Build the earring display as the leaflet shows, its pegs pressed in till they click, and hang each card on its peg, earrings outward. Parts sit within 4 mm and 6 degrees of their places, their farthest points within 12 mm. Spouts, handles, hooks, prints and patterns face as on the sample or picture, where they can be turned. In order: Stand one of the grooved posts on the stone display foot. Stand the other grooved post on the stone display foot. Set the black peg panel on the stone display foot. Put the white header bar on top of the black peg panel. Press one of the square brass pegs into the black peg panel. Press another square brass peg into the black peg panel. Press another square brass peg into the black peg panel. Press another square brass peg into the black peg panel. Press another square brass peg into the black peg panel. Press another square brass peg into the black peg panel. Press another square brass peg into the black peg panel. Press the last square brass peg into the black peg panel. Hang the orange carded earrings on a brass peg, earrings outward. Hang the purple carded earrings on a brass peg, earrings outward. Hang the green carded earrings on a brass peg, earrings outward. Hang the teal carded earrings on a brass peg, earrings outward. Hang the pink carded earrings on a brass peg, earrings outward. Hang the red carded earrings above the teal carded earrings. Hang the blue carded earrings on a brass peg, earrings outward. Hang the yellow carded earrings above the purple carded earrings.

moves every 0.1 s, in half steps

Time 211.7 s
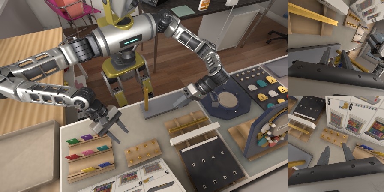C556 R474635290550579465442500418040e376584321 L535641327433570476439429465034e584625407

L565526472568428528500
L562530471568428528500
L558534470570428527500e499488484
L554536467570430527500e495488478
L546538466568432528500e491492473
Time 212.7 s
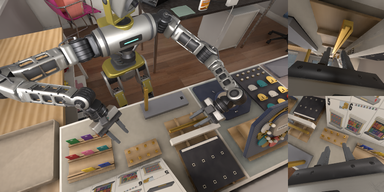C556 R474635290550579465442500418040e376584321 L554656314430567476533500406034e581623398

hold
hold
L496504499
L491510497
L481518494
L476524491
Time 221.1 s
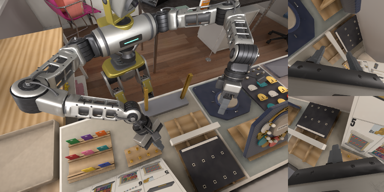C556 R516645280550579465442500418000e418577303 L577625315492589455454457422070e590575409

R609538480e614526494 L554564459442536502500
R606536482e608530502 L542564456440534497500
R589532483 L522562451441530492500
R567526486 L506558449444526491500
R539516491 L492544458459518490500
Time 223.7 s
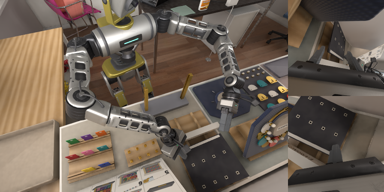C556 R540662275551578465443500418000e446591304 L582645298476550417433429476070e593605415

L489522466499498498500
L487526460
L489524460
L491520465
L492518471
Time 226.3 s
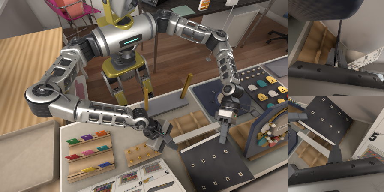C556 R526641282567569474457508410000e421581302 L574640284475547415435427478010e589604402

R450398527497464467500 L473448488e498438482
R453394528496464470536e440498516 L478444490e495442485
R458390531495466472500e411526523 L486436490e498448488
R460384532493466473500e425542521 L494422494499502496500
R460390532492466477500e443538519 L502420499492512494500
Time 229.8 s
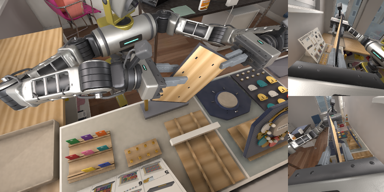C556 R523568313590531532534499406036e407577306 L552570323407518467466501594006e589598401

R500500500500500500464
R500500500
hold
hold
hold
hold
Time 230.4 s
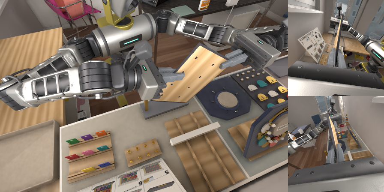C556 R523568313590531532534499406006e407577306 L552570323407518467467501594006e589598401

L500500500500500500540
L500500500500500500540
L500500500500500500527
hold
hold
hold
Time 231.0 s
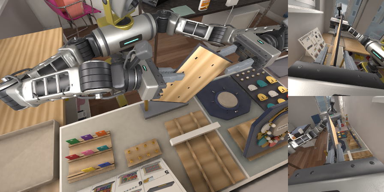C556 R523568313589532531534499406006e407577306 L552570323407518467467501594050e589598401

L505500503
L515498506
R501498502500500500500 L534494514
R501498502499500503500 L556492522501500497500
R501494510497500509500 L566506527503504491500
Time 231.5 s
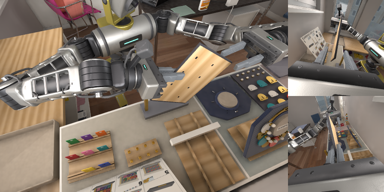C556 R523568313589534531534499406006e407576306 L561569326408519467467501594050e589597401

R504488524494500521500 L564528529504508482500
R506484538488500534500e513470506 L551560527508514474500e499476496
R509480546485500543500e549414526 L535586524510516467500
R512480549482500548500e559396539 L519594519510516467500
R511480553482500548500e568404547 L507584515508514474500
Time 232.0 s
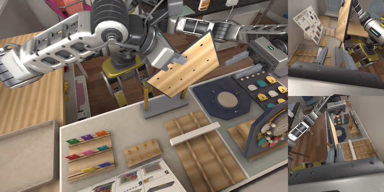C556 R525564324570567525534499406006e418558311 L571587333412544481479501598050e589593401

R511490553482502548500 L501558508506510481500
R513494551482502548500 L499528503
R511498553482500548500 L500508500501502496500
R510506556484500546500
R506518555487500538500
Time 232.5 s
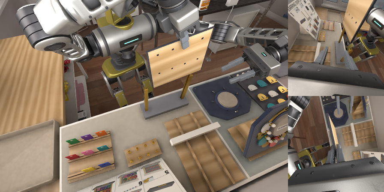C556 R528564338534593512533500406006e441541325 L571593333415550485483500599050e589594401

R500532551492500526500e537480536
R494536538494500515500
R493532523
R496522512
hold
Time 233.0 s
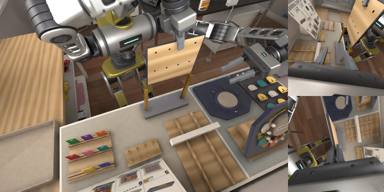C556 R527571346525596508533499406006e445539329 L571593333415550485483500599050e589594401

hold
hold
R501502497
R501508497502498499500
R501512496
R499514496
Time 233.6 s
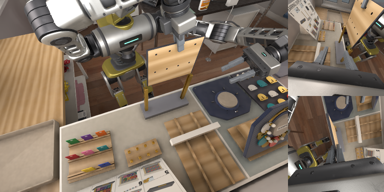C556 R527573345526596510534500406006e445540328 L571593333415550485483500599050e589594401

R499516498
R500518500
R500516500
R500510500
R500504500
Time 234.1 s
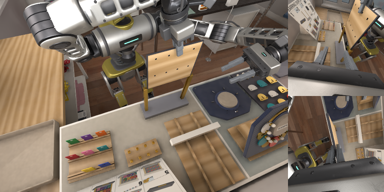C556 R527577345526596510534500406006e444541326 L571593333415550485483500599050e589594401

hold
hold
R500510500 L499512490501500497500
R500524500 L497526480502498493500
R500544500e494508489 L496546463504496488500
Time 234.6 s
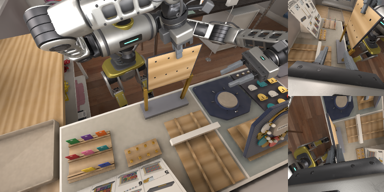C556 R527581345526596509534500406006e444542326 L571597330417553485482500598050e588594399

R500560500e493512485 L496562449505494484500
R498570501e496516482 L495574441506494479500
R500574500e500520481 L493578441505494477500
R500574500e503520482 L490580444507494477500
R498574501e503520484 L487584447507492477500
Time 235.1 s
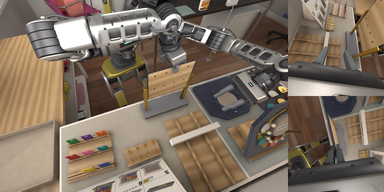C556 R527600345526596510534500406006e444546321 L569617315429569485477498597050e583596390

R498574501e506520485 L484584451505492477500
R500574500e508520487 L481584456505492477500
R500572500e511520488 L476584460505492477500
R500566500e511520490 L473584465505492477500
R501552502e510516492 L472578472504494480500
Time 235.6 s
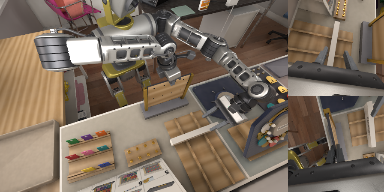C556 R527620345526596510534500406006e446552318 L563640304446583484470499595050e577601384

R501538502e509512495 L474568479503494484500
R500524500e505506496 L483544487503496489500
R500512500e501504497 L492524494500498494500
Re499502498
hold
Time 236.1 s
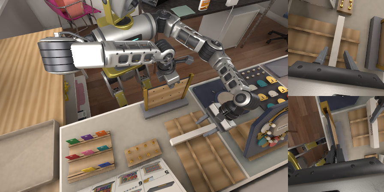C556 R527624345526596509534500406006e447554317 L559649302453587484467500595050e576605382

L500500500
hold
R501504502502500499524
L497506499
L492514496
R499498498 L483526493
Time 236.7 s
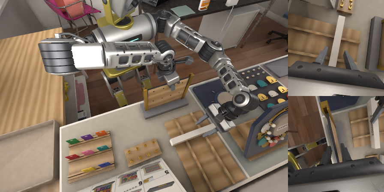C556 R527624346526596510534501406030e447554316 L559650301453586483467500594050e575606382

L479534492
R502498499 L478538490
L480534492
L485526494
R498500501 L492514496
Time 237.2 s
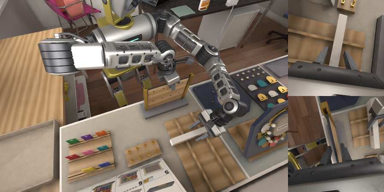C556 R527624345526596510534501406030e447554316 L553658299452586483467500595050e572610380

L496506499
L498502501
hold
hold
L500500500500498500460
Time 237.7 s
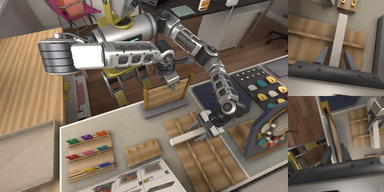C556 R527624345526596510534501406030e447554316 L553659299453586483467500595050e572611380

L500500500500498500460
L502500499500500500467
hold
L500500500
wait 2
R500496500 L500496500
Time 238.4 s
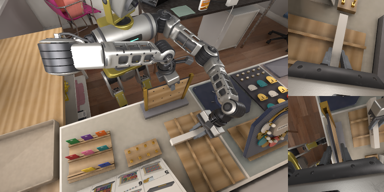C556 R527624345526596510534501406030e447554316 L553659299453586483467500594026e572611380

R500486500e503482503 L500486500e500482500
R500472500e503466503 L500470500e500466500
R500458500e503456501 L500456500e500454500
R500450500e501454502 L500448500e502452499
R500444500e499454503 L500442500e502450499
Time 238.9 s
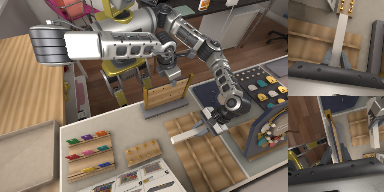C556 R527615345526596510534501406030e447545317 L553651299453586483467500594026e573602380

R500450500e500456500 L500450500e500454500
R500454500e502456499 L500454500e500456500
R500456500e503456501 L500456500e500456500
R500460500e503458501 L500458500e500456500
R500460500e503458501 L500458500e500458500
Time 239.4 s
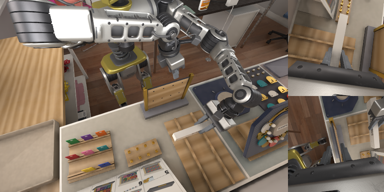C556 R527604345526596510534501406030e446533317 L553639299453586483467500594026e573590380

R500460500e502458499 L500458500e500458500
R500460500e502458499 L498460501e500458500
R498468501e504460499 L500468500e497462499
R498482501e504474499 L500482500e499478498
hold
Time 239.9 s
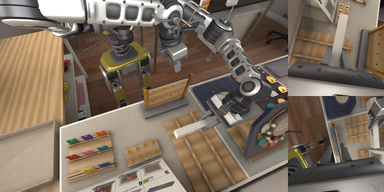C556 R527594345526596510534501406030e447523317 L553629299453586483467500594026e572580380

hold
hold
hold
hold
R491498491
